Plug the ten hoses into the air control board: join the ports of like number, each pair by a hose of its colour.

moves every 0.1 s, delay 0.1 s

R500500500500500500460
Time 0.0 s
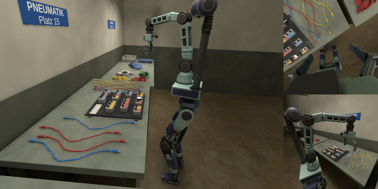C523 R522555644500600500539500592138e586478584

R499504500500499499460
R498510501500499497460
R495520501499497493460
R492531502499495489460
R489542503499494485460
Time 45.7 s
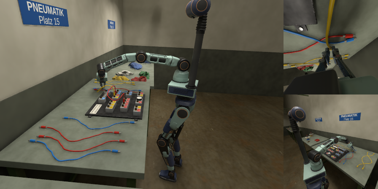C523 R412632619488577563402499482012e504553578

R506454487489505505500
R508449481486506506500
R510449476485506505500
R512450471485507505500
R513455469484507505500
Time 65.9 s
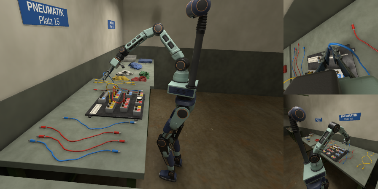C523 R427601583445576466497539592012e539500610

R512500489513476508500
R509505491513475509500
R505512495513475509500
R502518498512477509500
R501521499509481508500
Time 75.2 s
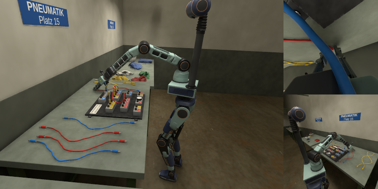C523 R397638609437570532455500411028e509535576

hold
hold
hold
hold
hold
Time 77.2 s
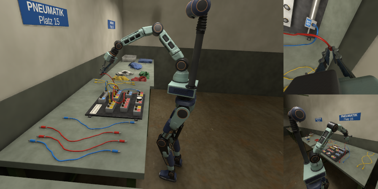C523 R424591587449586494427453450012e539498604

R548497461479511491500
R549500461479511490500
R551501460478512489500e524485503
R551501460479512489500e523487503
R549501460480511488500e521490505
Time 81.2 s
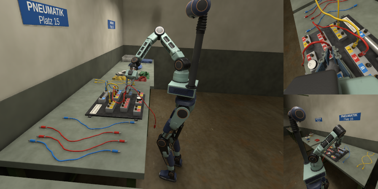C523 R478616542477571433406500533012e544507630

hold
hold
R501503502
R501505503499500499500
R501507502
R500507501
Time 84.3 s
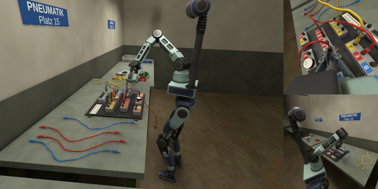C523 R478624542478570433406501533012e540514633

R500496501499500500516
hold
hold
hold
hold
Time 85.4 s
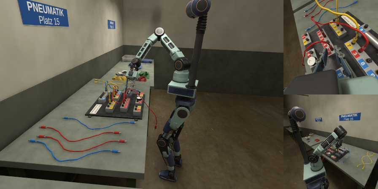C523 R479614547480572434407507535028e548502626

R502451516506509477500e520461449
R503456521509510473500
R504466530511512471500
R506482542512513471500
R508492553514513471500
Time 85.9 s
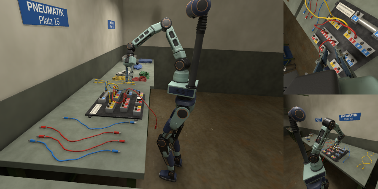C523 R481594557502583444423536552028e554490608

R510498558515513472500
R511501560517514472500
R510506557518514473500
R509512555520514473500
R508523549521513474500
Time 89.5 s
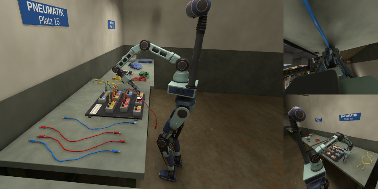C523 R497637612572569496506500600011e513533606

hold
hold
hold
hold
hold
R500493500499500500500
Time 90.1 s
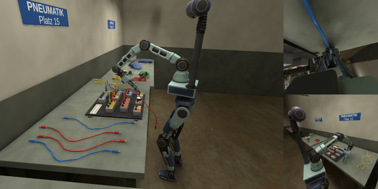C523 R497637612572569496506500600011e513533606

R500485500498499502500
R500474499494497506500
R499465497489494511500
R497457493485491516500
R496454489482489520500
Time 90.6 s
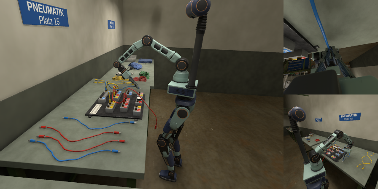C523 R497627612566575493500509600011e520521607

R494455486481488522500
R493456484482486523500
R492458483483485524500
R491459482484485526500
R490465479486485526500
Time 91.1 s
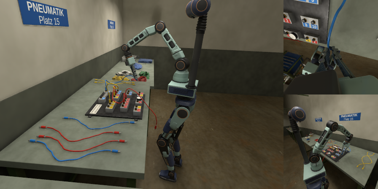C523 R493600603528593477462533587011e552490608

R488472475488484527500
R485483469489484528500
R483491467491485527500
R482494468493486526500
R485495472495488522500
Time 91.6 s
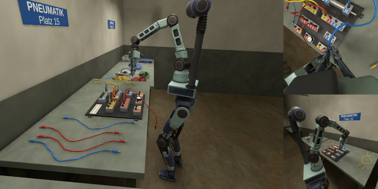C523 R486590589491593464428520567011e568482603

R489496480496492516500
R493496488498495511500
R497498494
hold
R500500500499499500500
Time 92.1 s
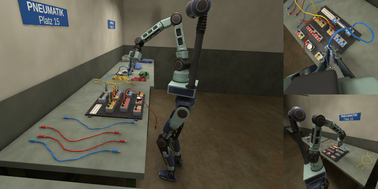C523 R481587580473586457417501556011e573480600

hold
R500500500500500500500
hold
R502503499
R504507498
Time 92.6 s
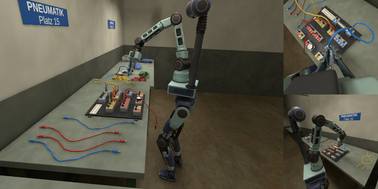C523 R481587580473586457417501555011e573480600

R504516497
R504526497
R503536498
R502540499
R501538500
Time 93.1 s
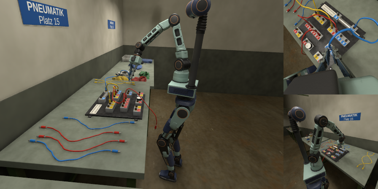C523 R483601578473586456417502555011e566484608

R500532501
R498522501
R497513501
R497507501
R497503501
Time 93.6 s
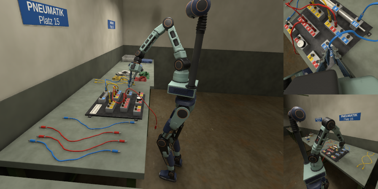C523 R482614579473586456417502555011e560489614

hold
R499500501
hold
R500500500
hold
R500502501
R500505502
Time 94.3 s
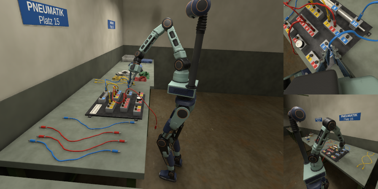C523 R481615579473586457417501555011e559490615

R500507501
R500508500
R500507500501501500500
R500506500
R500505499
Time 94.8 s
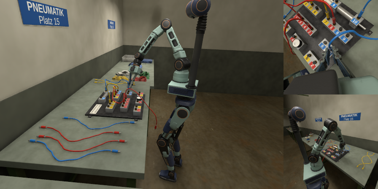C523 R481619580472586457417501556011e557491617

R500505500
R500506500
R500506499
hold
hold
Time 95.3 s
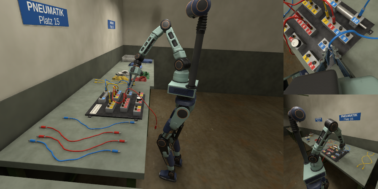C523 R481620580472586457417501556010e556492618

hold
R499509499501499499500
R499515499
R500518499501500499500
R500521499
R500519499502500498500
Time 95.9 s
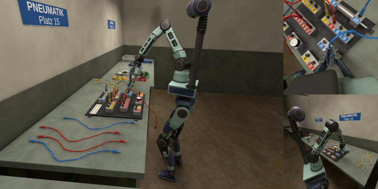C523 R481622580472586457417501556011e554494619

R499520499
R499521499
R499520499
R499512499502500498500
R500504499501500498500
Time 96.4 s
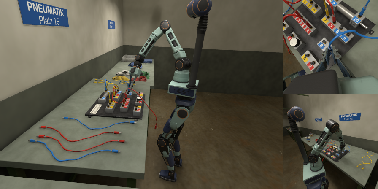C523 R481622580471585457417500555010e555494621

R500500499
R500498500
R500497500500500500500
hold
hold
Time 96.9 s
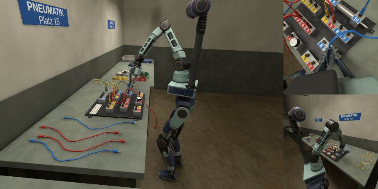C523 R481622580472586457417501556010e555494619

R500497500500500500517
hold
hold
hold
hold
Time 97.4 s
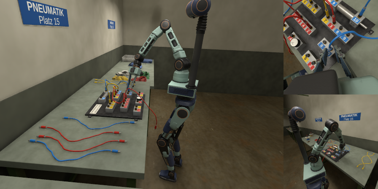C523 R481621580472586457417501556028e555493619

hold
hold
R502495503
R504487506
R506476510499502499500
R508468513499505498500
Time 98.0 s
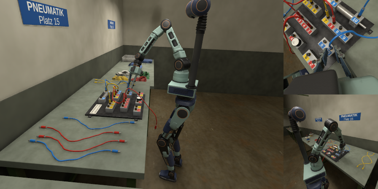C523 R482618581472586457417501556028e558491618

R508464513498510497500
R507463512497516495500
R501468510496522493500
R495475509495525492500
R487483510494526492500
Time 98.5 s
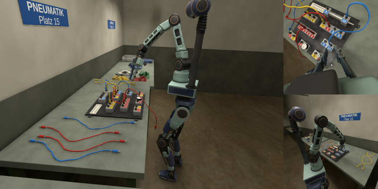C523 R485600588468586461433509574028e572481604

R481488513494528492500
R477492514494528493500
R475494514493527494500
R473495515492527494500
R473496515492528495500
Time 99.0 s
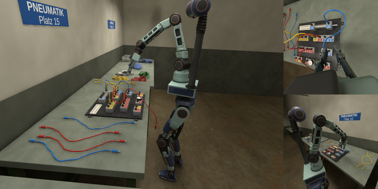C523 R475593595462587468480526594028e571481601

R472496513492528495500
R472497511492528496500
R471498511492528496500
R472499509491527497500
R470498509490528498500
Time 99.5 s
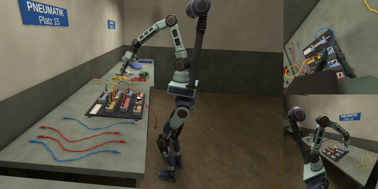C523 R460591602455586476531540586028e564484602

R471498509490527498500
R471498509490527498500
R471499509489527499500
R470499509488527500500
R471499509488526500500
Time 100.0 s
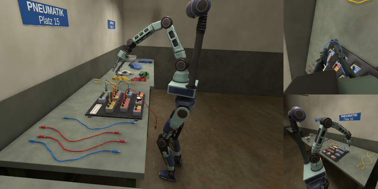C523 R444590607448584484569552549028e554487601

R471498509488526500500
R471498509488527500500
R471499509487527501500
R471499509487526502500
R471498509486525502500
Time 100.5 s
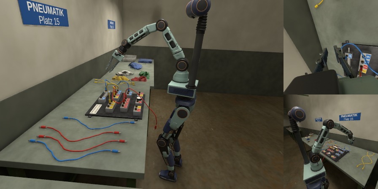C523 R428590613442581492581558497028e544493597

R471498508486525503500
R471499509486525503500
R471499509485525504500
R471499509485525504500
R470499509485525505500
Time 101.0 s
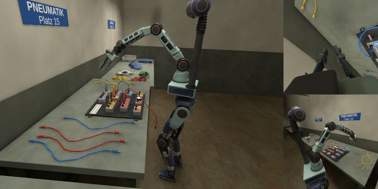C523 R412589618436577499565554446028e533500593

R471499508485523505500
R470498510483524506500
R470499510483523506500
R471499509483523506500
R471499509483523507500
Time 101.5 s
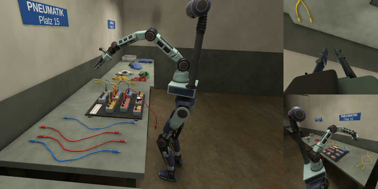C523 R395588624430571507523532408028e520514588

R471499508483522507500
R473499508484519507500
R477499507486517507500
R484499505490512505500
R490499502494507503500
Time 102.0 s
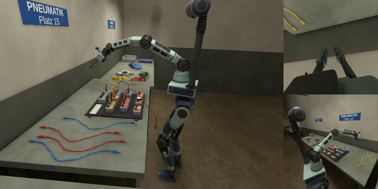C523 R381588629426565514486504401028e513527586

R496499502497504502500
hold
hold
hold
hold
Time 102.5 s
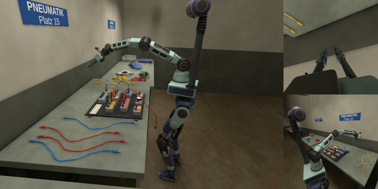C523 R379587629425564515481500402028e512528586

B501498500
B502493500
B504487500
R500500502 B506482500
B508478500
B509475500
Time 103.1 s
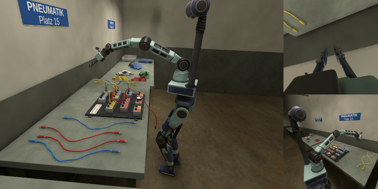C523 R380587636425564515481500402028e513528594

B510471500
B511468500
B512465500
B513464500
B513464500
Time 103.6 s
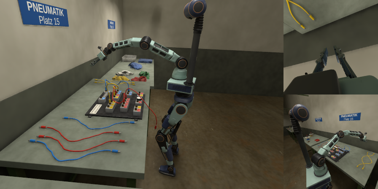C523 R381587652425564515481500402028e514528609

B512464500
B512465500
B512466500
B511468500
B510470500
